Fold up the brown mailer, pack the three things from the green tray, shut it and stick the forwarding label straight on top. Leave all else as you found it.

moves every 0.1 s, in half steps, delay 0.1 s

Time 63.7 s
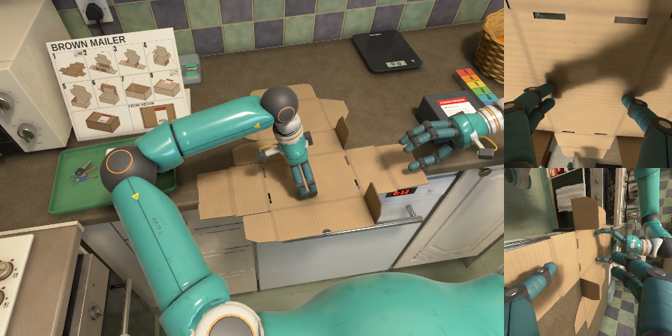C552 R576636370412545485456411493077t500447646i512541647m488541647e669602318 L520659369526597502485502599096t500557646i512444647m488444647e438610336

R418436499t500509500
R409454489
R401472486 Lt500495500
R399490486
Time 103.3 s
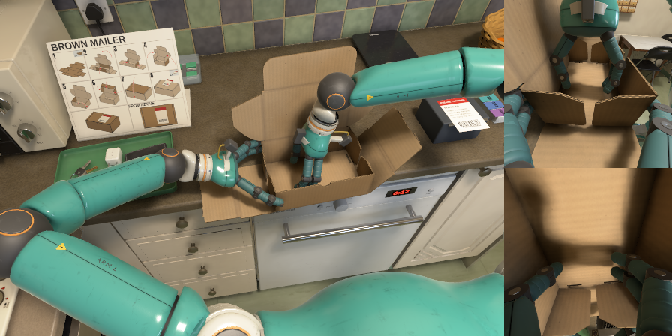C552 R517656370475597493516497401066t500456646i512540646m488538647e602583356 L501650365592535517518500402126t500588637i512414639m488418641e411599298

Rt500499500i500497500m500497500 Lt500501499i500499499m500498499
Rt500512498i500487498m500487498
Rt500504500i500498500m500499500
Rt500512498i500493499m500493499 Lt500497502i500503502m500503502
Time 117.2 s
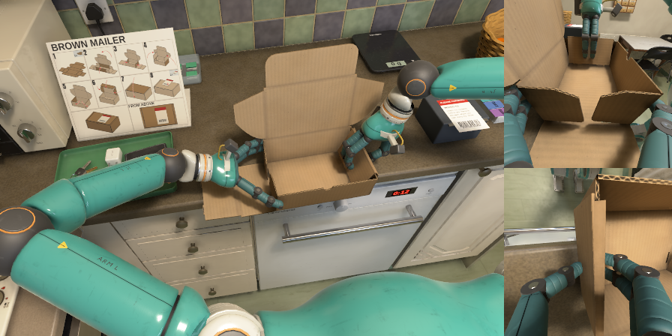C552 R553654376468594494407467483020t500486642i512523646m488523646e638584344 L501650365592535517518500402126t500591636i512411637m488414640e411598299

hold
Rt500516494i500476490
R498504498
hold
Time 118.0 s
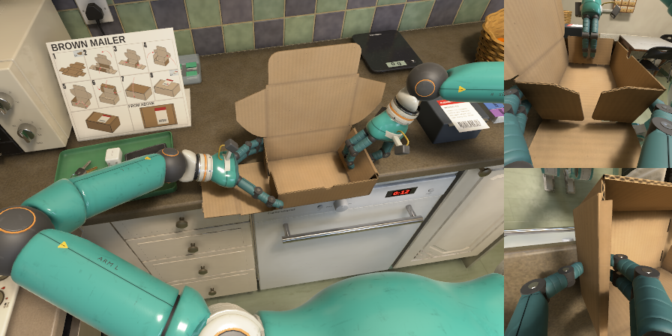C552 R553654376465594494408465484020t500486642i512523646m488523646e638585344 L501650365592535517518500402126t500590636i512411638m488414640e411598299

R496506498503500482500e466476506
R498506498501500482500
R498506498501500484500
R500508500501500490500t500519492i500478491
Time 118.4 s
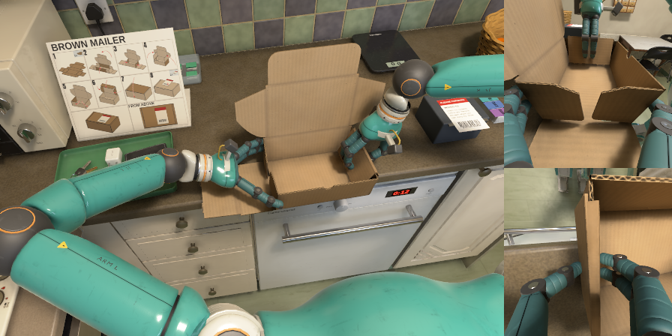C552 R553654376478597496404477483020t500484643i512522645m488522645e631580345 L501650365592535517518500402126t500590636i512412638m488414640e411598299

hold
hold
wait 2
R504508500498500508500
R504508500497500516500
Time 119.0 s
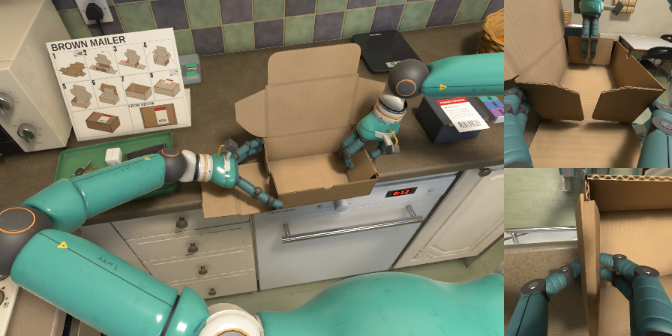C552 R553654376478598497404478483020t500484643i512521645m488521645e632580345 L501650365592534517518500402126t500590636i512412638m488414640e411598299

R506508500495500520500
R504508500495500522500
R504508500495500522500 Lt500498501i500501500m500499499
R502508500495500520500 Lt500499500i500499499m500498498
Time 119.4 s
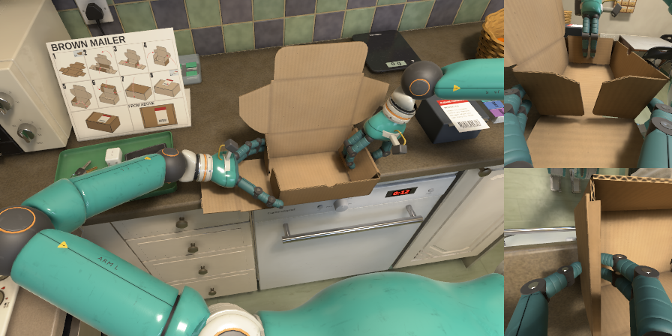C552 R554654376464593494408463484020t500485643i512522645m488521645e640585344 L502650365592535517518500402126t500589637i512413639m488414640e411598299

R500508500497500514500 Li500499499
hold
Lt500501500
hold
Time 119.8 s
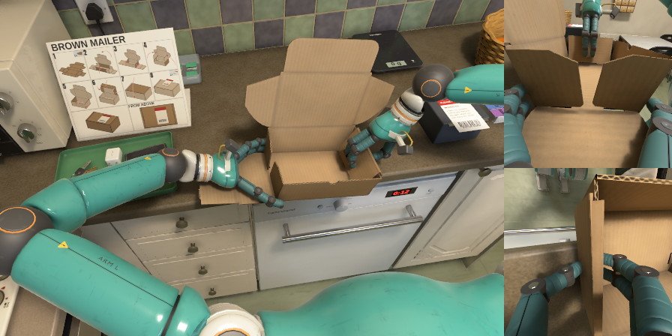C552 R554654376457590493411456484019t500485643i512522645m488521645e642587343 L501650365592535517518500402126t500589637i512412638m488412638e411598299

hold
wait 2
R498506498500500492500
R496506498501498484500
R496506498503498480500
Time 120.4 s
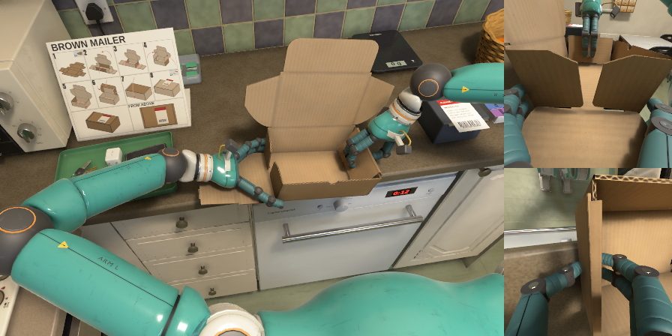C552 R553654376463593493409462483019t500485643i512522645m488521645e639585344 L501650365592535517518500402126t500589637i512412638m488412638e411598299

R498506498505500480500
R498508500505500480500
R500508500503500480500
R502508500501500486500
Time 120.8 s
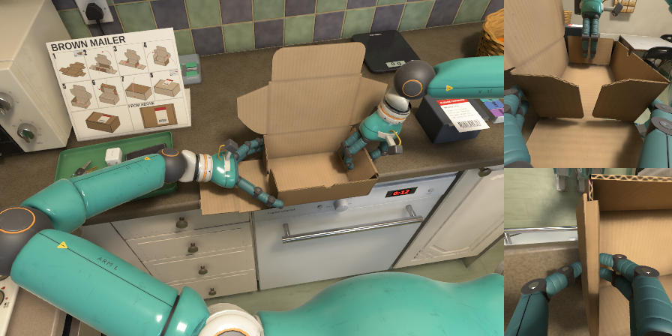C552 R553654376477597497404477482019t500485643i512521645m488521645e632580346 L501650365592535517518500402126t500589637i512412638m488412638e411598299

Lt500499500
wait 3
Rt500520491i500480492m500480492
hold
hold
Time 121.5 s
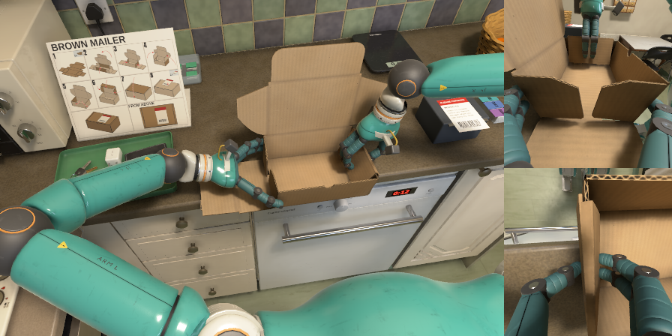C552 R553654376479598497404479483019t500485643i512521645m488521645e631580346 L501650365592535517518500402126t500589637i512412638m488412638e411598299

R498506498500500492500t500510496i500490497m500490497 Lm500505503
R492504496501500486500t500499500i500499500m500499500
R488502495503500484500t500499500i500501500m500501500e456476503 L500504500m500504503
R486502495503500482500t500499499i500503500m500503500 L502506500m500499499
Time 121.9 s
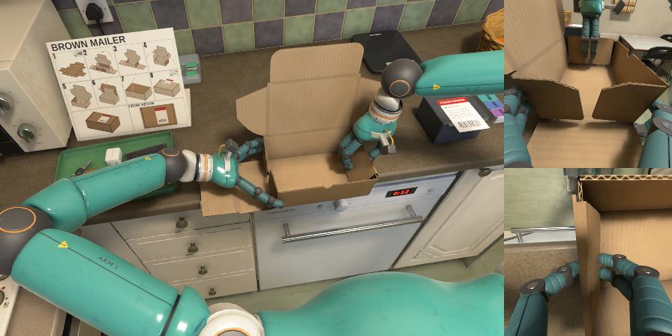C552 R552653376487599498402487483024t500480645i512521645m488521645e625577346 L501651365592535517518500402126t500589636i512412638m488416640e411598299

R488506497503500482500t500500499i500504500m500504500 L502506500t500489506i500509505m500506503
R492508498503500482500t500495500i500506501m500506501 L502508500t500477510i500519508m500516506
R494510498503500480500t500494500i500507501m500507501 L504510500500498500500t500468512i500527511m500525509
R492512498503500480500t500494501i500507502m500507502 L504508500
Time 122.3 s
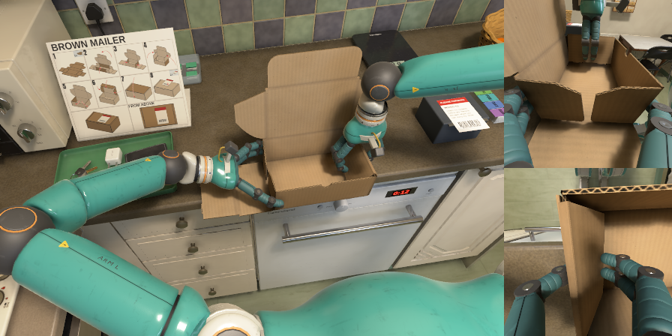C552 R550654375501600500402501483038t500473645i512528645m488528645e615574347 L502652365592534517518500402126t500579642i512422642m488422643e411599299

R492512498503500482500t500496500m500506501 L502504500t500467510i500524509m500529509
R496510498503500482500t500502500i500499501m500500501 Lt500472509i500520508m500523508
R498506500503500488500t500512497i500491498m500491498 Lt500480508i500514506m500517507
R498502500t500523493i500482496m500482496 Lt500487506i500508504m500512505
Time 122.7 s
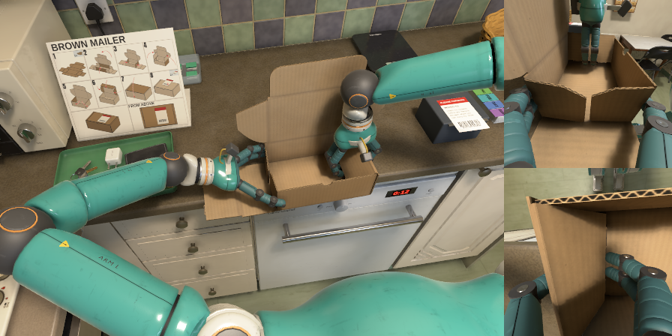C552 R549656375514599502402514483044t500469645i512530647m488530646e607572348 L502653365592534517518500402126t500580642i512422644m488423644e411599299

Rt500532488i500477493m500477493 Lt500490504i500505503m500509504
Rt500526491i500486496m500486496 Lt500492503i500504502m500508503
Rt500519494i500496500m500496500 Lt500493503i500503502m500507503
Rt500507498i500506503m500506503 Lt500494503i500503502m500507503
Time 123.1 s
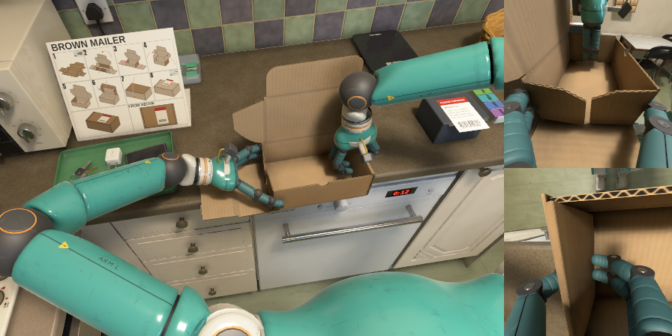C552 R550657375515599502403515483014t500482643i512513642m488513642e607572348 L501653365592534518519500402126t500582641i512419643m488421644e411599299

Rt500504499i500507503m500507503 Lt500495503
Rt500502500i500507502m500507503 Li500504502m500506503
Rt500502499i500505501m500505501 Lt500495503m500505503
R498498500500500504500t500512496i500496499m500496499 Lm500505502
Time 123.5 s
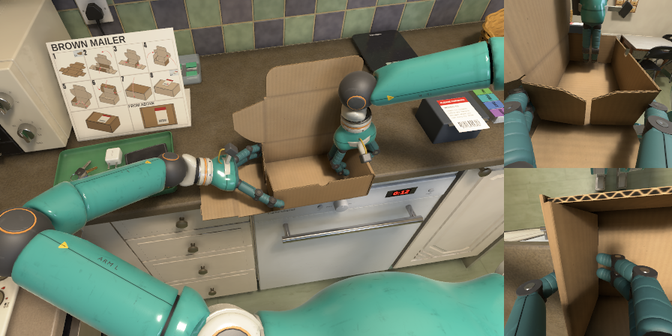C552 R550656375514599503402514483026t500478645i512521645m488521646e607572348 L501653365592534518519500402126t500583641i512419643m488420644e411599299

R502500502498500506500t500523490i500486495m500486495 Lt500496502i500503501m500505502
R506500504498500508500t500527487i500482494m500482494
R506500504498500508500t500527487i500484494m500484494
R504498502499500510500t500523489i500489497m500489497 Li500504502
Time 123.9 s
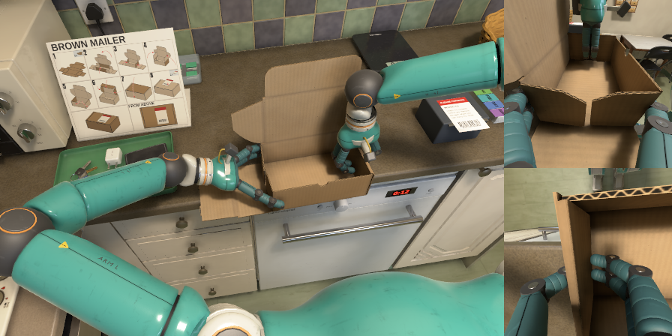C552 R552657376510600502402510483004t500488641i512509642m488510642e611573348 L501653365592534518519500402126t500584641i512418642m488420644e411599299

R504498502499500512500 Lm500504502
R506498502499500512500t500521489i500489496m500488496
R508498502499500512500t500521489i500487495m500486495
R506498502499500510500i500486495m500485494
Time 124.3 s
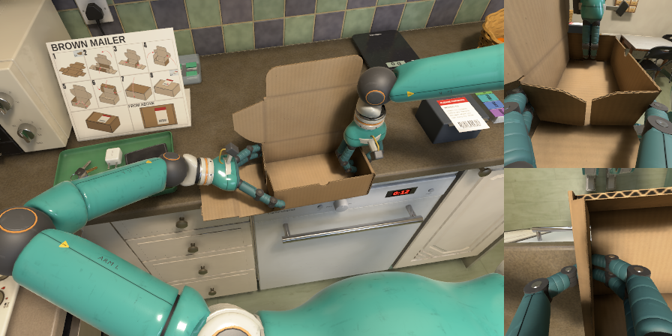C552 R553656376501600500401501484004t500490642i512511643m488511644e618575347 L502653365592534518519500402126t500583641i512418642m488420643e411599299

R504500502499500510500i500485494m500484493
R504500502499500510500
R504498502498500508500t500521489i500483493m500483493
R502498500498500504500
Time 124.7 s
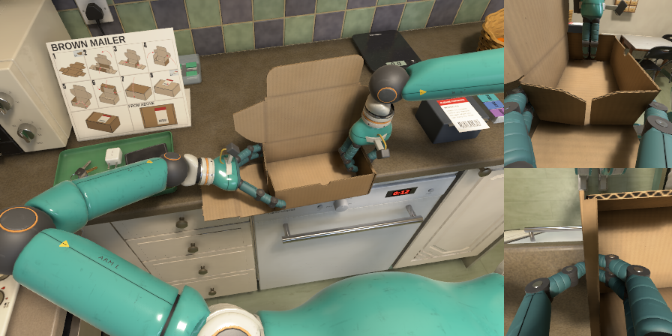C552 R554656376494600499402494483003t500491642i512511644m488512644e622576347 L502653365592534518519500402126t500583641i512418642m488420643e411599299

hold
hold
Rm500482491
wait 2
R500504500502500496500
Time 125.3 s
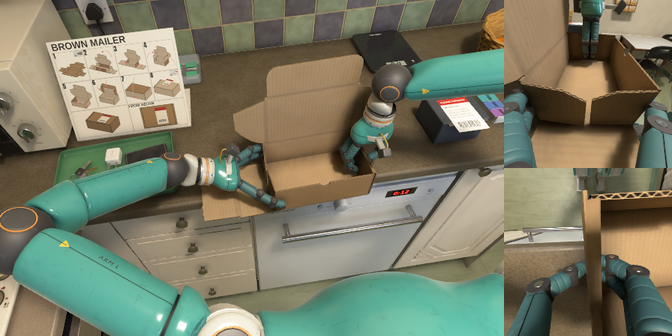C552 R554656376493600499402493483003t500491642i512511645m488512645e623576347 L502653365592534518519500402126t500583641i512418642m488420644e411599299

R500506500501500490500
R498506500501500486500
R498508500503500486500
R500510500503500486500
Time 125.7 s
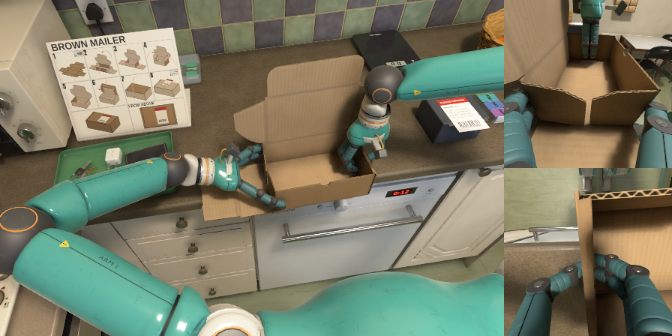C552 R553657376502600501401502483003t500491643i512511644m488511644e618575348 L502653365592534518519500402126t500583641i512418642m488420644e411599299

R500512500501500486500
R500514500501500490500
hold
hold
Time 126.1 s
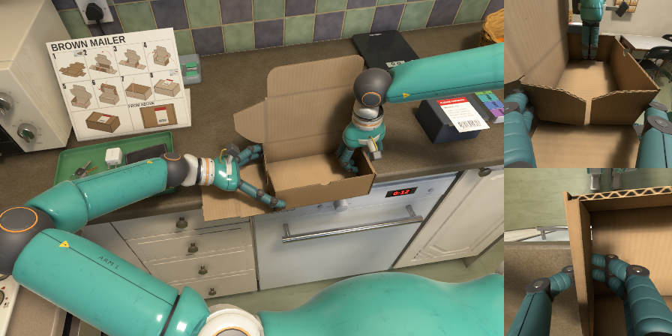C552 R553657376508600502402508483003t500491643i512511644m488511644e614574348 L502653365592534518519500402126t500583641i512418642m488420644e411599299

R502508502498500504500t500516491i500488495m500487495 Lt500497502i500503502m500503502
R502502504496498508500t500506498i500496499m500495499 Lt500499501i500501501m500501501
R500498506497498510500t500499500i500501500m500501500 Lt500501499i500499499m500499499
R500494508499498510500t500498500i500502500m500502500 Lt500502498i500498498m500498498
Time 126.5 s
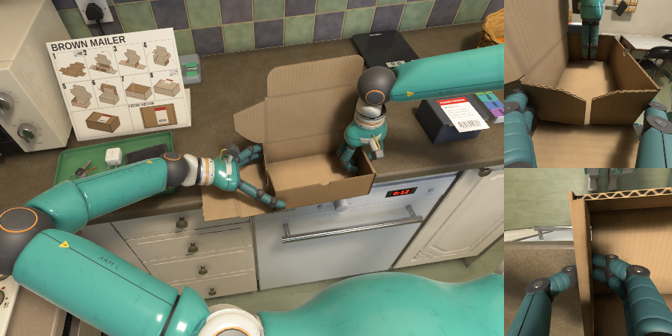C552 R553656376503600500402503482006t500489643i512512645m488512645e617575348 L502653365592534518519500402126t500584641i512417642m488419643e411599299

R500490506499498510500t500497500i500503500m500503500 Lt500503498i500497498m500497498
R500490504499498510500t500497500i500503500m500503500 Lt500504497i500496497m500496497
R498494504t500484501i500514501m500514501 Lt500511491i500489492m500487490
Rt500472501i500526501m500526501 Lt500511491i500490492
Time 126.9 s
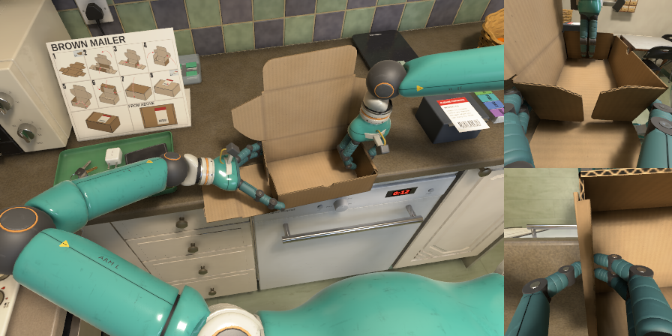C552 R553655378496600500402496481019t500482644i512518645m488519645e620576348 L502653365592534517519500402126t500591636i512411637m488413639e411599299

Rt500462499i500535500m500535500 Lt500507494i500493494m500492494
Rt500473499i500523500m500533497 Lt500500499i500499498m500498498
Rt500491500i500509500m500525496 Li500501500
Rt500503501m500503500 Lt500498502
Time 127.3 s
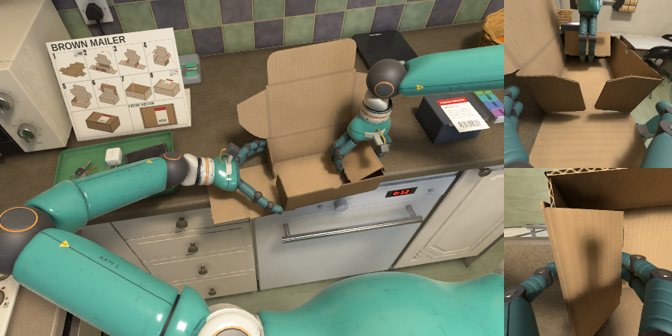C552 R553655378496600500402496481087t500448644i512548646m488556644e620576348 L502653365592534517519500402126t500596631i512408634m488407634e411599299

Ri500497500m500491502 Lt500499501m500499500
Ri500497501m500487503 Li500498499
hold
R502502498i500498501
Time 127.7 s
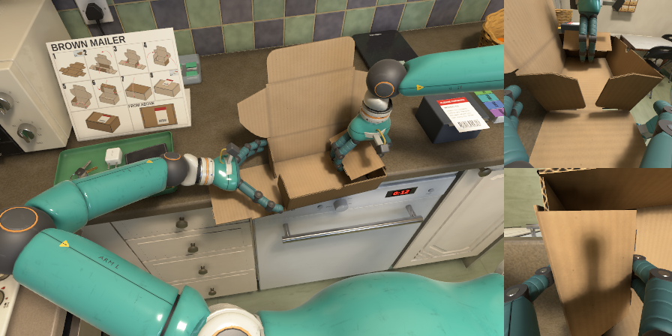C552 R553655378496600500402496481076t500453645i512546647m488547646e620576348 L502653365592534517519500402126t500595632i512407634m488405634e411599299

Rt500501500i500499500m500498500
R500500500
hold
Rm500499500
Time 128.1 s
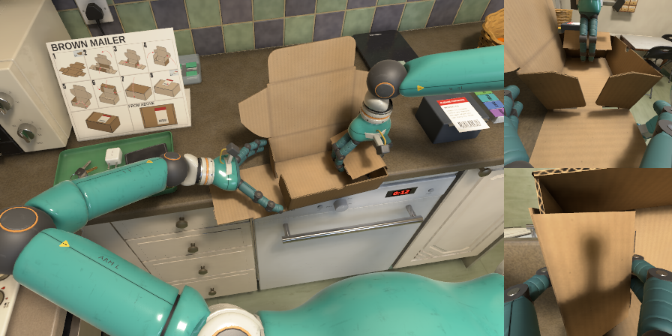C552 R553655377496600500402496481074t500454645i512545647m488546646e620576348 L502653365592534517519500402126t500595632i512406634m488405634e411599299

hold
L502500500t500507494i500492495m500493495
L508502500500496500500m500492495
L514506499500490500500i500493496
L516506499500490500500
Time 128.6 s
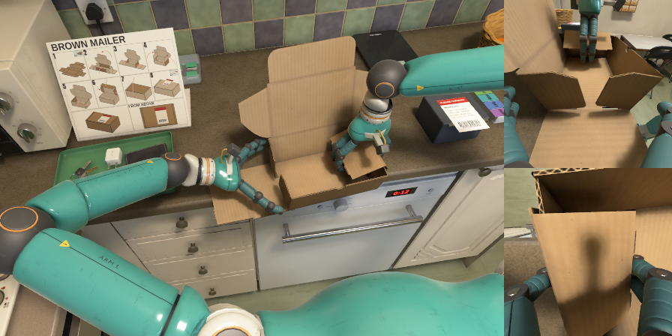C552 R553655378497600500402496481074t500454645i512545647m488546646e620576348 L503653365592534519521500402126t500600627i512400630m488399629e411599299

L514504499500492500500t500501499
L514502501
Rm500499500 L516502503500498500500
L518500503
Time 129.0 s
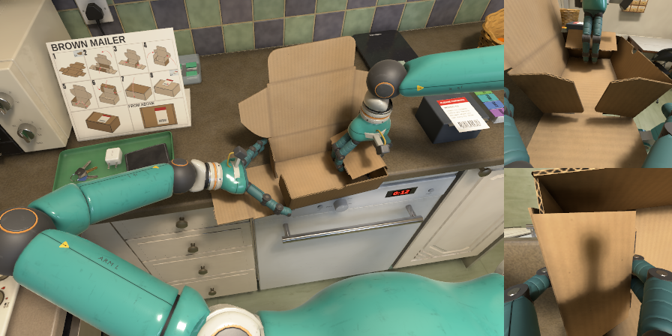C552 R553655377497600500402497481074t500454645i512545647m488546646e620576348 L506654365591534524526500403126t500602626i512397629m488397629e411600300

L516500503
L514500503
L514500503
hold
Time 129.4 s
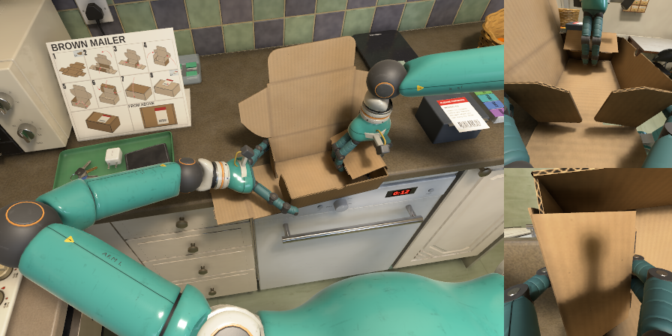C552 R553655377497600500402497481074t500454645i512545647m488545646e620576348 L510654366591535524526500403126t500602626i512397629m488397629e412600303

hold
L500500500
hold
Rt500494500i500506500m500506500 Lt500494505i500507504m500507504
R496500500500498502500t500492500i500508500m500508500 Lt500488510i500514508m500514508
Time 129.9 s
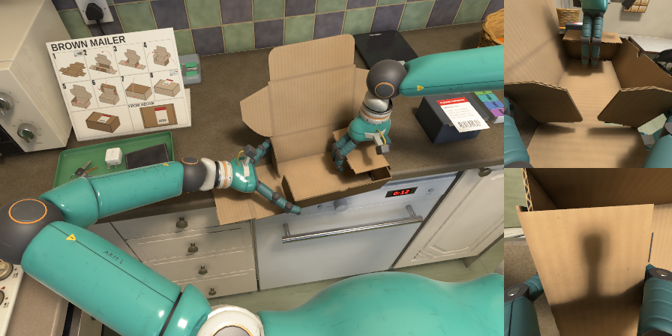C552 R553655377497600500402497481074t500454645i512545647m488545646e620576348 L511654366591534524526500403126t500602626i512398629m488398629e413600303

R492498500500496502500 L500498500t500497503i500503502m500512507
R490498501498494502500
R488500501498494500500 L498498500t500491506i500507505m500504503
R488500501500494500500t500499500 Lt500480511i500519511m500511506
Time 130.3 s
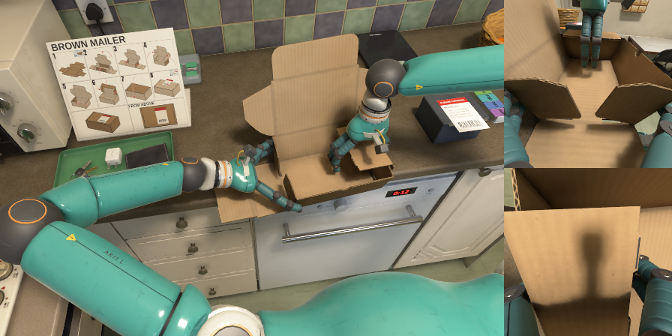C552 R551654378495600499403495478089t500446645i512552647m488552647e619577348 L510654366591534524526500403126t500598629i512401631m488410636e412600303

R490498501500494502500 L500498498t500473514i500525514m500518509
Rt500501501 Lt500478510m500517508
Rt500504501 L502498500t500476510i500522509m500523508
Lt500479508i500517506m500524507
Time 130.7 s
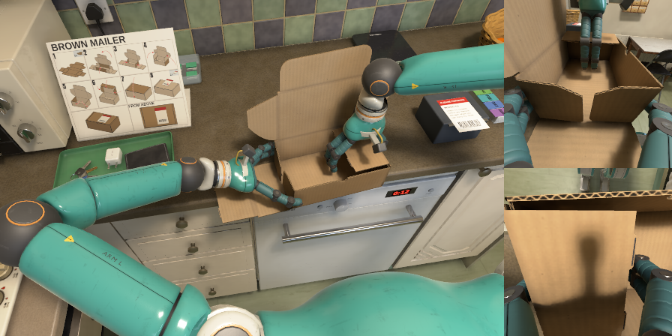C552 R550654378495600499403495475094t500441645i512552647m488553646e619577349 L510653366591534524526500403126t500578641i512420642m488421642e412599302

R498496500500500502500t500506501 L502500498t500481507i500513505
R500482500499500510500t500507501 L502498498t500476509i500517507m500523508
R502468500497500516500t500508501 Lt500484507i500510505m500517507
R502462500495500518500t500509501 Lt500490505i500505503m500513506
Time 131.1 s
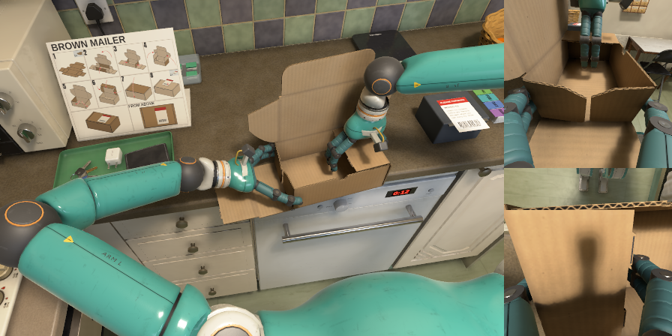C552 R550652378490599498404490475094t500442645i512552647m488553646e623577347 L510653366591534524526500403126t500579642i512422643m488423644e412599302

R500464500495500518500 L504500500500498500500t500493503i500503502m500511505
R502466502495500522500t500510500 L504500500t500495503i500501501m500508504
R504472502494500526500t500511500 L504500500500500500500t500495503i500500501m500506503
R506478502492500531500t500511500 Lt500496503m500504502
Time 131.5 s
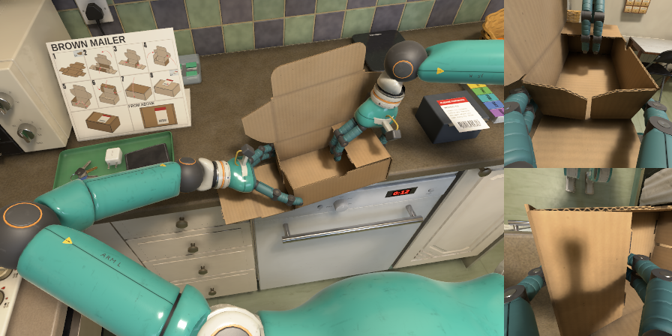C552 R551644378475597494407474475092t500443645i512552647m488553646e632580345 L509653366591534525527500404126t500582642i512421643m488423645e412599301

R506482502490500533500t500511500 Lt500496502m500503501
R506482502490500535500 Lm500503501
R506484502492500533500t500511501e541524486 Lt500496502i500502501m500503501
R502490500495500520500t500512501 Lm500502501
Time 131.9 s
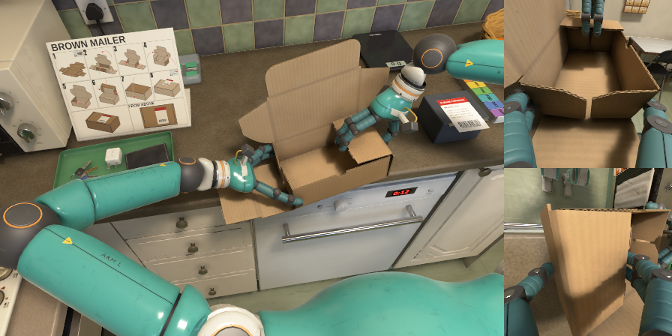C552 R553640379454588488415452478093t500443645i512553647m488554646e642586342 L509653366591534525527500404126t500583641i512418643m488422644e412599301

Rt500513501
Rm500498500
Rt500514502
Rt500513502i500500499m500499501 Lt500496502
